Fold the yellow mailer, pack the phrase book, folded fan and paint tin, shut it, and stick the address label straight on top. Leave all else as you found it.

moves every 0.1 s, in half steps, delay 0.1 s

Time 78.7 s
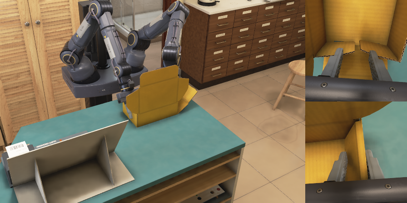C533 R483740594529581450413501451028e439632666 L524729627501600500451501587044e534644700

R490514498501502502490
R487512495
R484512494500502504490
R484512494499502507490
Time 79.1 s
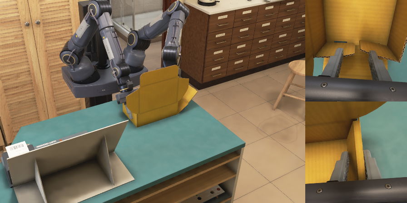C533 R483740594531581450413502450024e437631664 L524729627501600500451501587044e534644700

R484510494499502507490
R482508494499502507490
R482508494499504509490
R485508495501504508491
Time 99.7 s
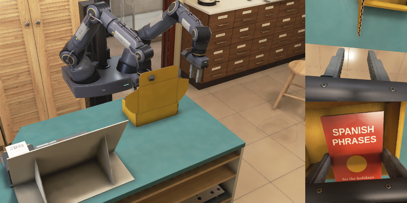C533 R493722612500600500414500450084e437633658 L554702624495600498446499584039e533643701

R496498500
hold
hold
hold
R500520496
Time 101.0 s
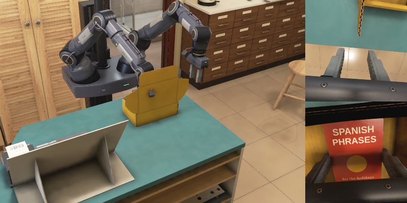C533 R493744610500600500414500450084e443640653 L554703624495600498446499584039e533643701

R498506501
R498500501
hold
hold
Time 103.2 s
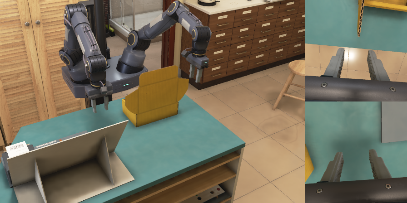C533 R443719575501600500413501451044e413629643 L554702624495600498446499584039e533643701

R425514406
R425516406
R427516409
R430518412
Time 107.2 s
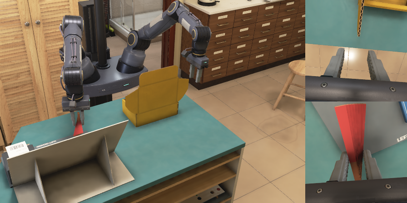C533 R426721558500600499401500486025e412637632 L554702624495600499446498584039e534643701

R543492606500550500500
R546494609500550500500
R554496603502548499500
R565498596502548499500e531482563
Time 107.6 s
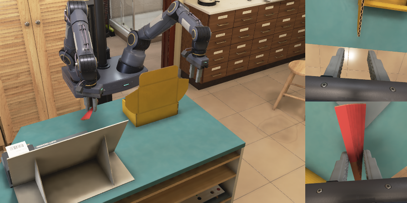C533 R436719581500600499403500524025e414626649 L554702624495600499446498584039e534643700

R574498584500546500500
R584498575500544500500
R587502567502536499500
R587504561502528499500
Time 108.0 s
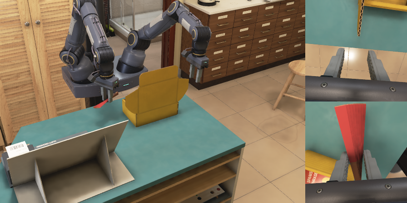C533 R453719600499600499417500556025e421623662 L554702624495600499446498584039e534643700

R585504551500520500500
R585506547500512500500
R583508543
R584508540499502498500
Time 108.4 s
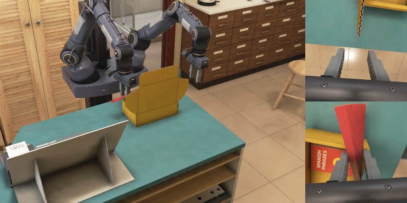C533 R472720611499600500428499569025e432626669 L554702624495600498446499584039e534643700

R584510540499504498500
R579508538
R545504524
R512500508
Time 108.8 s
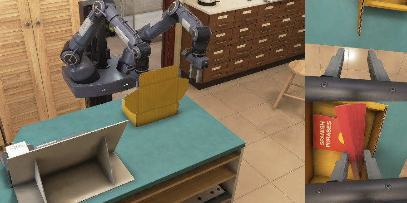C533 R491722620499600499429500571025e442632673 L554703624495600498446499584039e534643700

R497498499
hold
hold
hold
hold
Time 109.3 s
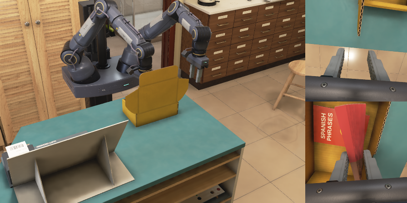C533 R493723621499600499429500570025e443633673 L554702624495600498446499584039e533643701

R494500500
hold
R496498500
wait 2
R502516495502502499500e513514495
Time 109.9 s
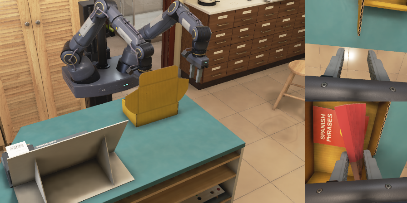C533 R493723621499600499429500570025e443633673 L554702624495600498446499584039e534643701

R504534490e523522488
R502548490
R498550496
R496548502
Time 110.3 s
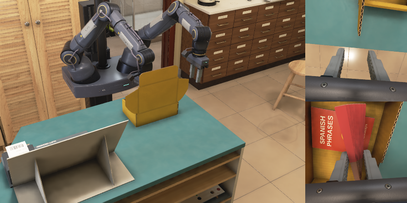C533 R494731619499600500430499571025e446636671 L554703624495600498446499584039e533643700

R498542501499500498500
R498534501
R496526502500500500511
R496516502
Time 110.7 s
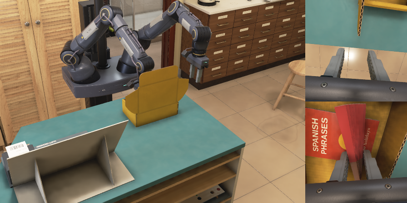C533 R494740619500600500430500571025e449639669 L554703624495600498446499584039e533643701

R498506501
hold
hold
hold
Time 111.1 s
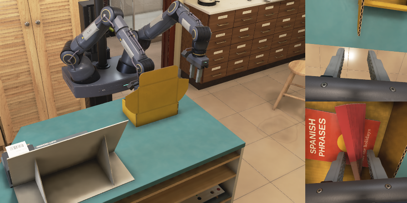C533 R494742619500600500430500571036e450640669 L554702624495600498446499584039e533643701

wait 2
R497474499
R496448500
R496428500499498498500
R488422497500494500508
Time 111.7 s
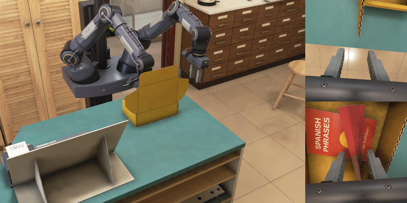C533 R493734619500600500430500571036e448638670 L554703624495600498446499584039e533643701

R464426483500480500500
R438442467500464500518
R421466457500454500500
R417488457500448500527
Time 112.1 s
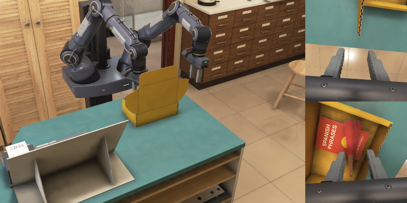C533 R484720614500600500417500556040e438630669 L554702624495600498446499584039e533643700

R413494454500446500500
R412494451500446500507e448486465
R410496441500448500500
R410498432500452500500
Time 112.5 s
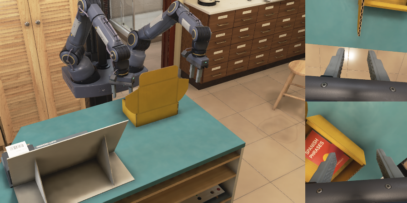C533 R463719601501600500401501513069e422625659 L554703624495600498446499584039e533643700

R412498425498458501500
R416500418498464501500
R417502418500468500500
R416506420500470500500
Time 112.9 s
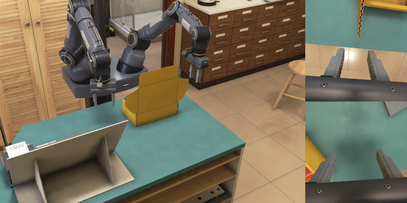C533 R446719585501600500401501487069e415626651 L554702624495600498446499584039e533643701

R414508419498474501500
R416510420498478501500
R414510421500478500500
R414512421500478500500
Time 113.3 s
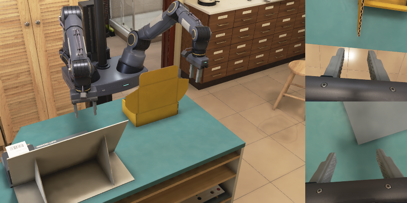C533 R425721565500600501406501466069e407633636 L554702624495600498446499584039e533643701

R415512423498478501500
R414512421498478501500e480548441
R415512423499478498500e477558440
R420516425499480498500e472566438
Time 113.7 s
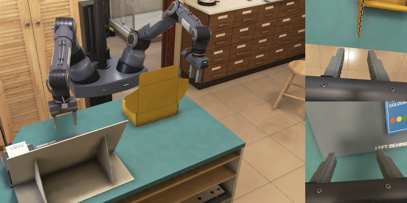C533 R409724550500600501412501452069e403640626 L554702624495600498446499584039e533643701

R440528434498484501500
R460540445498490501500
R477550456
R487548464
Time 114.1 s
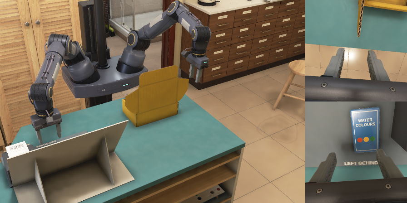C533 R396733535501600501417501444069e397659612 L554702624495600498446499584039e533643701

R496530480
hold
hold
hold
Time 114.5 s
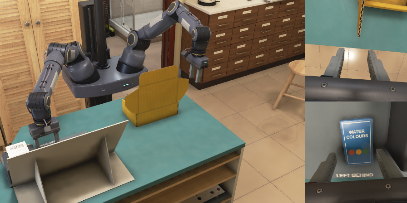C533 R396737532501600500417501444069e397663609 L554702624495600498446499584039e533643701

R499498503
hold
R502498504
hold
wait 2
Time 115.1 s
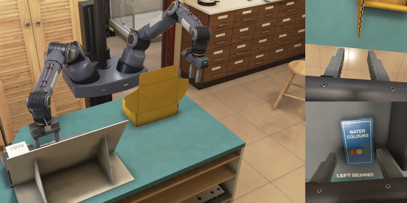C533 R396737532501600500417501444069e397663609 L554702624495600499446499584039e533643701

R503508492
R505518481
R505530485
R500532496499500503477
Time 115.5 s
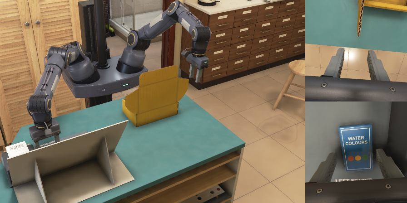C533 R397740529501600500417501444069e397668607 L554702624495600499446499584039e533643701

R498520501
R499506503
hold
hold
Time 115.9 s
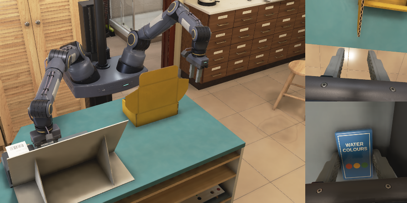C533 R397744529499600500417500444054e398671606 L554702624495600499446499584039e533643701

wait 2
R500478504
R501456508
R511436521
R525428539
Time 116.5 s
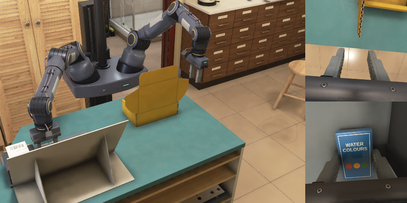C533 R397739529500600500417500444054e397668607 L554702624495600499446498584039e533643701

R542432563500502500500
R556448581
R566454589502502499500
R568460593502502499500
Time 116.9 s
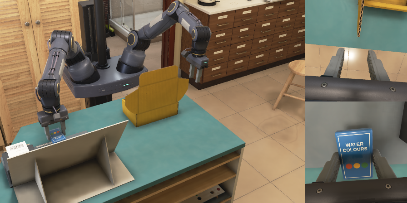C533 R408725544500600499417500445054e402644622 L554702624495600499446498584039e533643701

R573470591
R579480590500502500500e526452561
R582488587502504499500e528462556
R581494583
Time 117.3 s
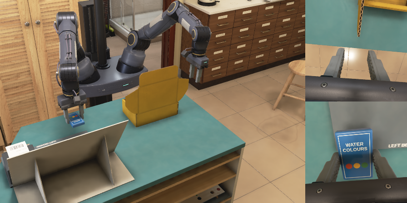C533 R422720561500600499416500446054e406634634 L554702624495600499446498584039e533643701

R585496583500502500500
R585496583500502500500
R590496579
R593496571502504499500
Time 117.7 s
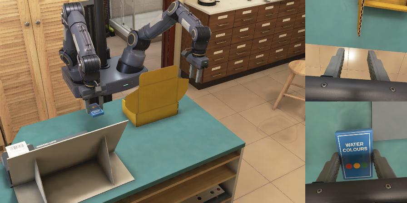C533 R441719579500600500415500447054e411628644 L554702624495600499446498584039e534643700

R595498566
R595500564500502500500
R595500560
R590502553e553512523
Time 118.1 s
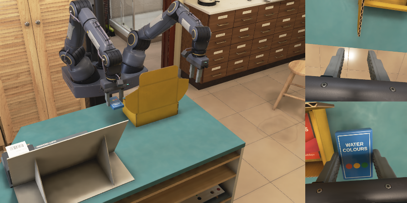C533 R465719595499600500414499449054e422627652 L554702624495600499446498584039e533643700

R588504549
R585504547
R584504545
R583504543
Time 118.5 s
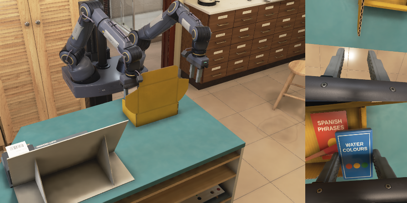C533 R485720606499600500414500449054e433632656 L554702624495600498446499584039e533643701

R583504543
R586506544
R583506543
R578504541
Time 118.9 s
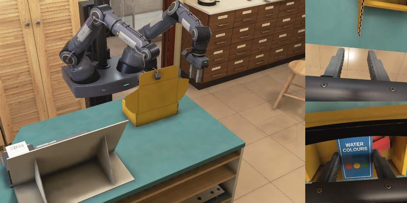C533 R504721615499600500414499449054e445639659 L554702624495600498446499584039e533643701

R545502524
R513500510
hold
R496496500499502498500
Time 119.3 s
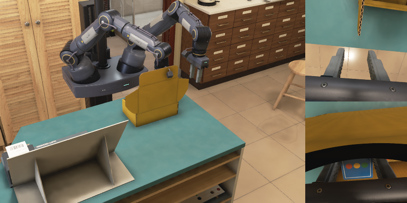C533 R513722619500600500414500449054e449642660 L554702624495600498446499584039e533643701

hold
hold
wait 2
R496500500
R495500498
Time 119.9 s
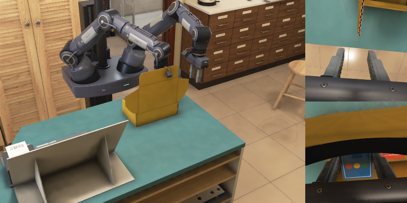C533 R513722619500600500413500450054e448641660 L554702624495600498446499584039e533643701

hold
hold
hold
R500520496
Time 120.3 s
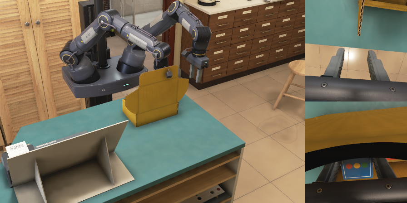C533 R513722619500600500413500450054e448642660 L554703624495600498446499584039e533643701

R502542490500498500500
R503556492
R501560497
R497558499e518524497
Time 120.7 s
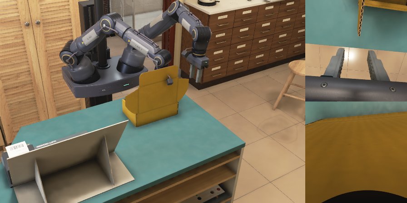C533 R514734617500600500414500449054e452646657 L554703624495600498446498584039e534643701

R496556502
R499542503
R496534502500500500510
R496518502502500499509
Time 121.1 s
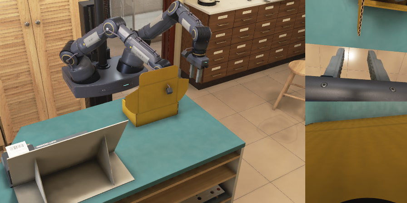C533 R513744617500600500414500449054e455650657 L554702624495600498446499584039e533643701

R498506501
hold
hold
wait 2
R496474502
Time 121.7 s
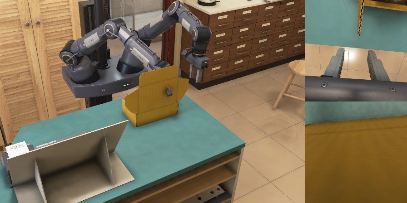C533 R514745617500600501414500449063e455651656 L554702624495600498446499584039e533643701

R496448502
R496428502
R493418499498498501497
R477414492500488500500
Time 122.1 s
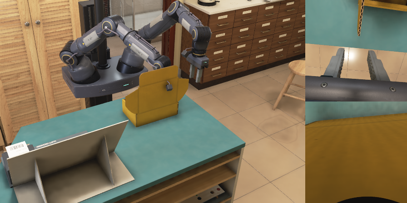C533 R513736617500600501414500449063e452647657 L554702624495600498446499584039e533643701

R457420486500476500500
R433440474499462498500
R415462469499450498493
R407474465499446498500
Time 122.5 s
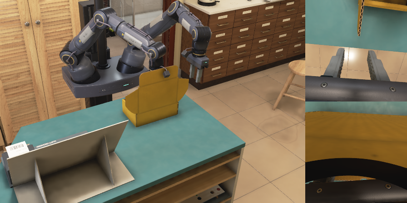C533 R502718613501600500428501431054e437635656 L554702624495600498446498584039e533643701

R410478467500446500497
R415478462500446500500e438474481
R420478460501446497496e443482478
R425476451499444498500
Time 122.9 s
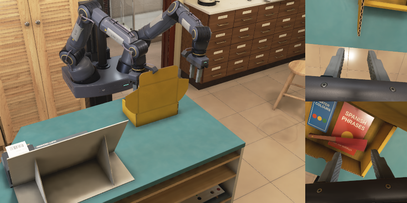C533 R486714606502600500457501410050e426629652 L554702624495600498446499584039e534643701

R432476448499444498500
R440476445500446500500
R443476442499446498495
R448474439499446498500
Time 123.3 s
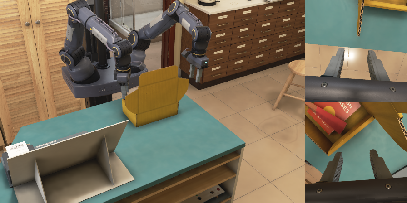C533 R471709595503600502498502400046e415628647 L554702624495600498446499584039e534643701

R457474435499446498500
R489476427499446498500
R516480424499450498500
R518490451500470500500
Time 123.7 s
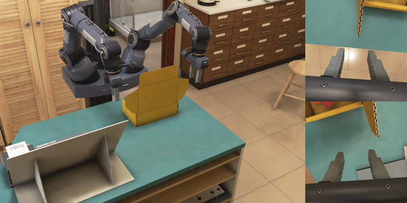C533 R464703578504600503542501409041e413635635 L554702624495600498446499584039e533643701

R506496482498490501500
hold
hold
hold
